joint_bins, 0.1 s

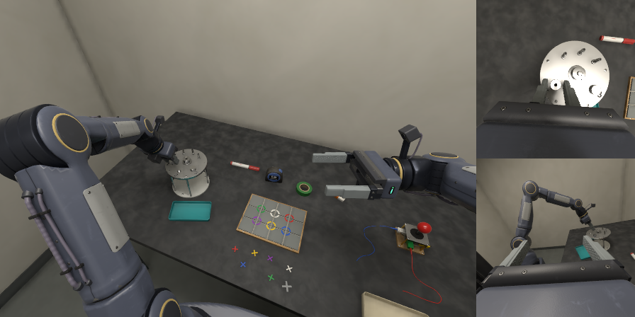R joints 7 21 5 100 60 90 74, 400 -58 380, -22 97 -7, 95 20 -22, 110. L joints 24 26 -5 89 -1 36 148, 536 436 147, 41 -5 -91, -2 -100 4, 31. Torso joints 503. Camera 51 25 721, 69 21 -70, 29 -96 0

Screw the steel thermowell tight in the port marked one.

128 128 128 128 128 128 128 255 120 134 122 117 122 144 139 71 128
